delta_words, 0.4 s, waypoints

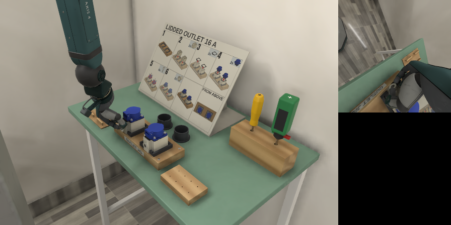R -146 560 779, 63 77 -4, -55 49 67, 8, tips 18 30 107, 18 61 108, 7 43 71. Base. Camera 608, 0 54 84, 100 -1 0

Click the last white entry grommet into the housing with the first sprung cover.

R right 2 up 1 away 2 tipnear 1 cw 1 tipleft 1 close 2t500500499i500498499m500500500 B500500500
